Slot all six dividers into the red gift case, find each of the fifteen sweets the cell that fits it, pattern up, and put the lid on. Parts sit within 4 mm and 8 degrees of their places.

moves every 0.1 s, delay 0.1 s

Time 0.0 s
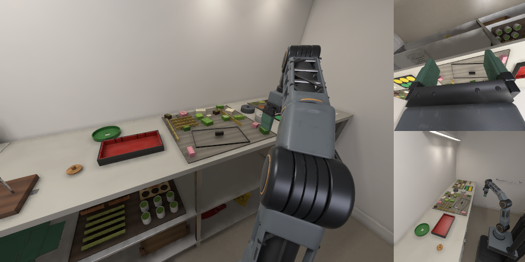C531 R569560357500600499404500471094e536545287 E482531

hold
R500498500
R500494500e500494500
R500489500e500488500
R500484500e500482499
R500479500e500480500
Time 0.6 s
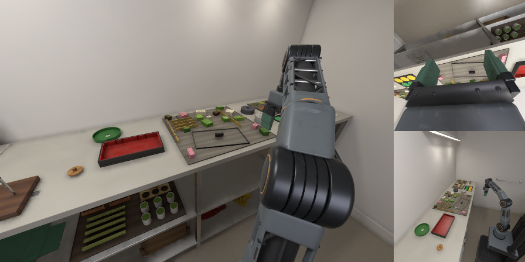C531 R569560357500600499404500471094e536546287 E482531

R500474500e501479502
R500474500e501479502
R500476500e501479502
R500479500e500479500
R500480500e500479500
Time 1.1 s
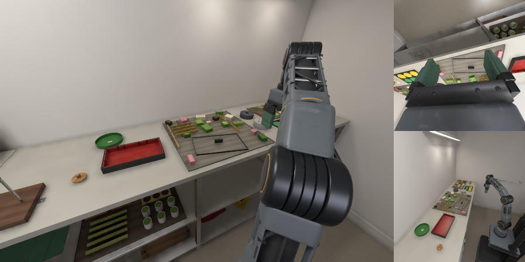C531 R569558357500600499404500471094e537547288 E482531

R500479500e500479500
R500479500e500479500
R500480500e500479500
R500479500e500479500
R500478500e500479500
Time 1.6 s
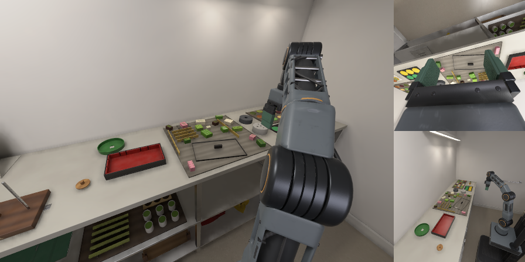C531 R569558357500600499404500471094e537547288 E482531

R500479500e500478500
R500480500e500478500
R500480500e500478500
R500479500e500479500
R500478500e500479500
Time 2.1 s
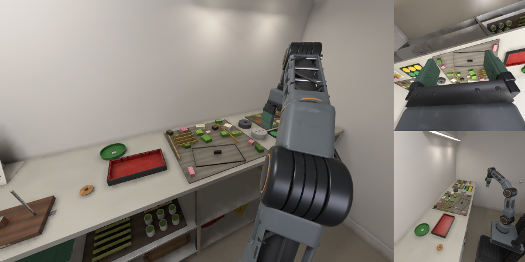C531 R569558357500600499404500471094e537547288 E482531

R500479500e500479500
R500480500e500479500
R500480500e500479500
R500482500e499478498
R500488500e499480497
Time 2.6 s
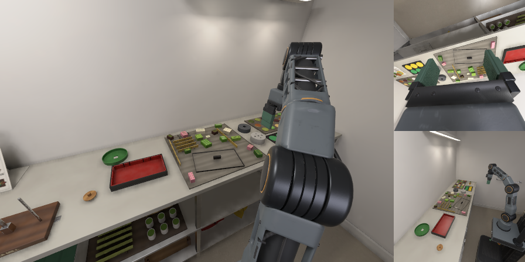C531 R569558357500600499404500471094e537547288 E482531

R500494500e499489498
hold
hold
B498500500
B488500500
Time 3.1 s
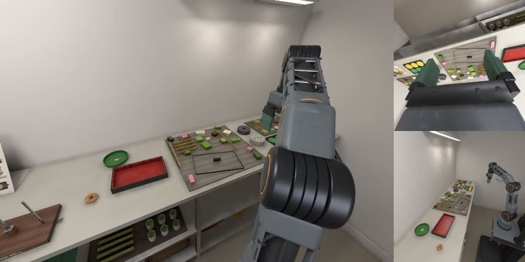C531 R569560357500600499404500471094e536545287 E482531

B472500500
B459500500
B456500500
B463500500
B478500500
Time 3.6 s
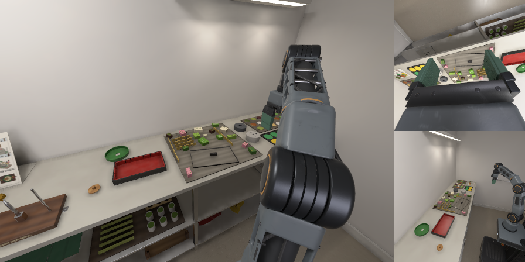C531 R569560357500600500404500471094e536545290 E482531

B492500496
R499501503 B500500486
B501500471
B501500456
B500500444
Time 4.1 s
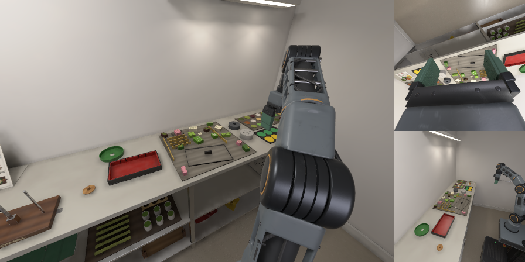C531 R569560357500600499404500471094e536545287 E482531

R501500500 B500500434
B500500427
B500500423
B500500422
B500500423
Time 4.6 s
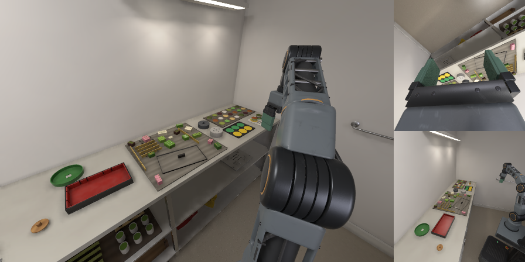C531 R569560357500600499404500471094e535545287 E482531

B500500426
B500500433
B500500443
B500500455
B500500468
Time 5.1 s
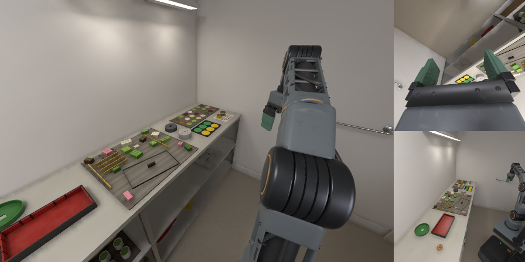C531 R569560357500600499404500471094e536545287 E482531

B500500483
R499500501 B504500495
B517500501
B533500501
B545500500
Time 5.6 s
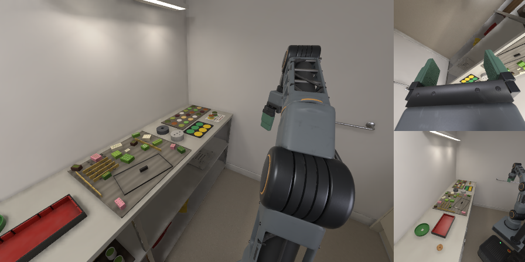C531 R569560358500600500404500471094e537545287 E482531

R499500502 B546500500
B539500500
B524500500
B510500503
B506500511
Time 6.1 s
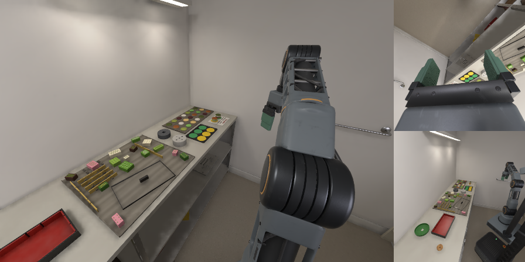C531 R569560357500600499404500471094e537545286 E482531

B513500524
B522501538
R498501503 B529501550
B535502560
R499500500 B540503567
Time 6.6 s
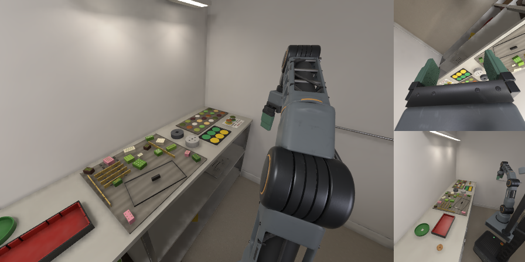C531 R569560357500600500404500471094e537545286 E482531

B544503575
R499500501 B546503577
B548504579
B548504581
R499500500 B546504578
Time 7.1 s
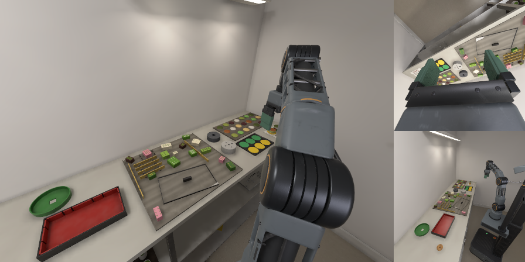C531 R568560357500600499404500471094e538545285 E482531

B543503571
B540503565
B535502557
B529502548
B522501536
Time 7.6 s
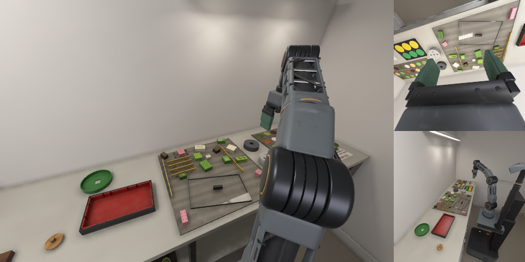C531 R568560357500600499404500471094e537545285 E482531

B515501524
R501500499 B507501511
R502500498
hold
hold
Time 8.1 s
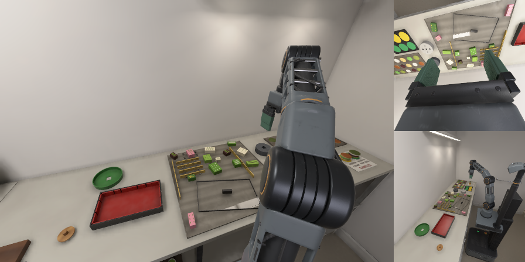C531 R569560357500600499404500471094e536545287 E482531

hold
R495505502 B500500500
R488511504500500500494
R479520507
R471527509500500500488
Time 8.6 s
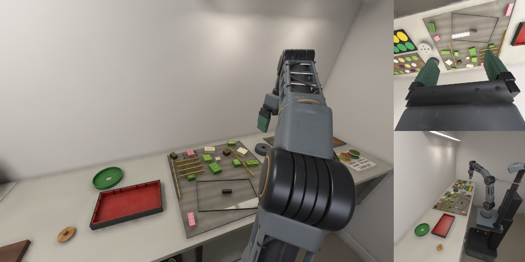C531 R566563358500600499404500471094e535545286 E482531

R464534512
R459539514500501500488
R456541515
R456542515500500501495
R456542515500500501500
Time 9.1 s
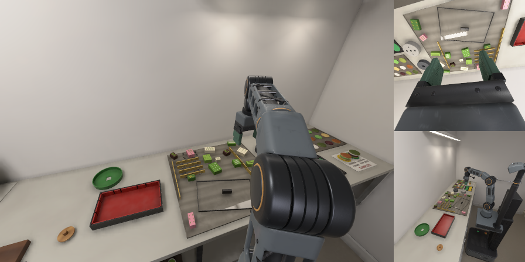C531 R546582366501600499404500472071e531544283 E482531

R456542515500501501494
R456542515
R456542515501500500494
R456542516
R455542516500500500494
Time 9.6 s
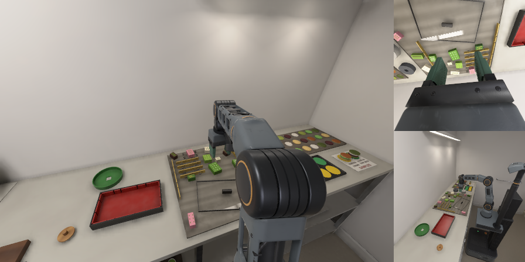C531 R523604374501600500404501472059e527545288 E482531

R456542516500501501500
R456543516500501501494
R456542515
R455542516501500500494
R455542516
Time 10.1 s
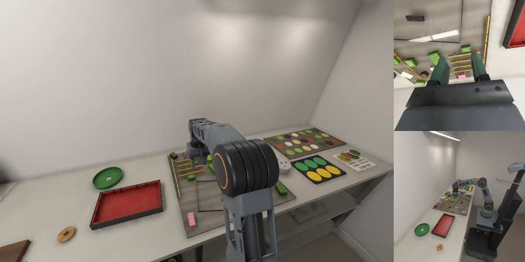C531 R500626382501600499404500473042e520550302 E482531

R456542516501500501494
R456542516
R458540516500501501497
R464536514
R472531511
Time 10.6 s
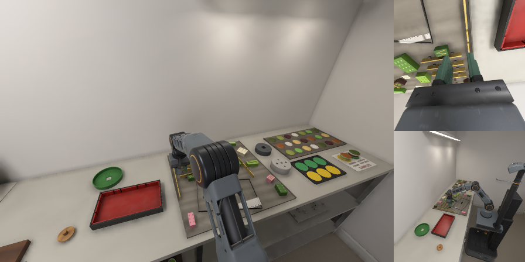C531 R478647390500600500404500474032e508562316 E482531

R483524507
R491517504
R497508502
hold
hold
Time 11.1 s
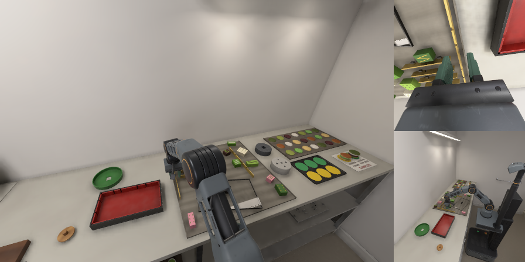C531 R472657393500600500403500474032e503570323 E482531

hold
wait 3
R500506505500500500495
R499512510500500500488
R498516513
R498517513500500500486
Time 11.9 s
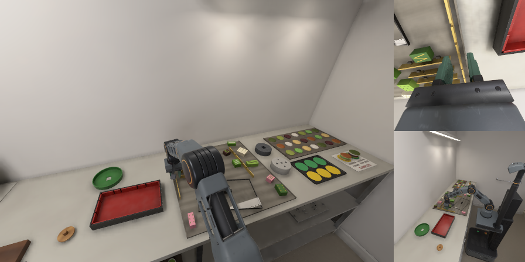C531 R471660395500600500403500474028e502572324 E482531

R499516510
R500516506
R500513502
R500511500
R500506500
